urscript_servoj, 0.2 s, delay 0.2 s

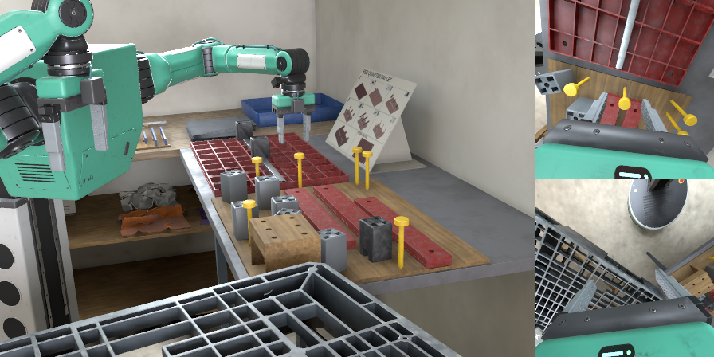R joints 121 84 -83 132 -60 115 -125, 327 -385 337, 0 0 -100, 0 100 0, 110. L joints 97 86 -95 119 92 -92 -22, 440 464 158, -1 0 -100, 82 58 -1, 62. Torso joints 641. Base. Camera 888 -1210 576, -29 91 -29, 96 29 -4
servoj([2.1056, 1.4738, -1.4448, 2.3115, -1.0549, 2.0027, -2.1848]) # right
rq_move(0) # right
servoj([1.6991, 1.4970, -1.6591, 2.0706, 1.6030, -1.6109, -0.3796]) # left
rq_move(111) # left
set_torso([0.641])
set_base([0.000, 0.000, 0.0000])

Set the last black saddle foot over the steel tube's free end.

servoj([2.1095, 1.4715, -1.4415, 2.3078, -1.0491, 2.0076, -2.1830]) # right
servoj([1.7415, 1.2419, -1.7086, 2.0096, 1.6373, -1.5688, -0.1570]) # left
set_torso([0.638])
set_base([0.000, 0.000, 0.0002])
